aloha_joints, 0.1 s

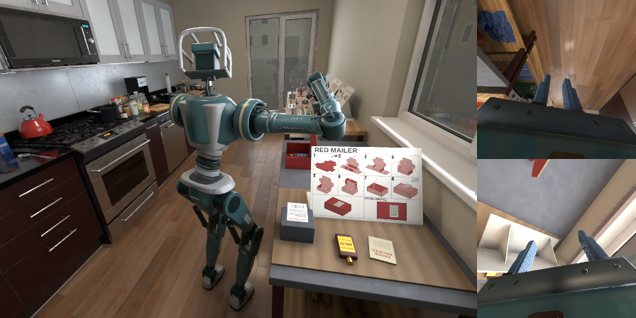R joints 99 89 -69 123 78 -110 133, 362 -458 346, 29 -34 -89, 90 -21 38, 79. L joints 97 60 -101 129 66 -79 79, 432 230 186, 40 6 -91, -13 99 0, 24. Torso joints 418. Base. Camera -741 -738 648, 72 56 -42, 59 -80 -6
[1.692, 1.053, -1.769, 2.250, 1.147, -1.373, 1.385, 0.22, 1.719, 1.547, -1.210, 2.141, 1.368, -1.920, 2.318, 0.72, 0.418, 0.000, 0.000, 0.000]

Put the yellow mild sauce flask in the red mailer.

[1.692, 1.052, -1.769, 2.250, 1.146, -1.374, 1.386, 0.22, 1.711, 1.684, -1.186, 2.120, 1.347, -1.935, 2.255, 0.72, 0.418, 0.000, 0.000, 0.000]
